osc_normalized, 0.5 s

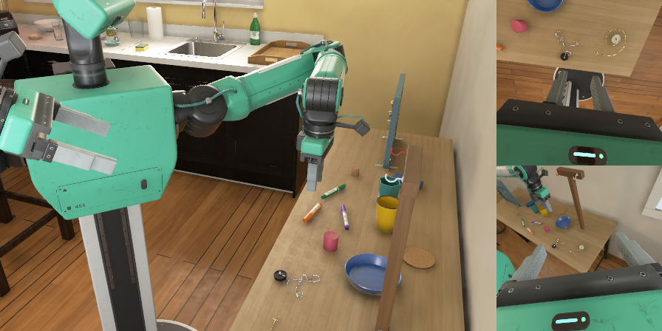R 488 -29 622, 7 87 -49, 100 -9 -2, 110. L 332 429 372, -1 -1 -100, 68 -73 0, 38. Camera 1079 -72 884, -81 36 -47, 41 91 0

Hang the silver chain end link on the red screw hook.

[0.000, 0.000, 0.000, 0.000, 0.000, 0.000, -1.00, -0.069, 0.032, -0.665, -0.002, 0.001, 0.575, 0.31]
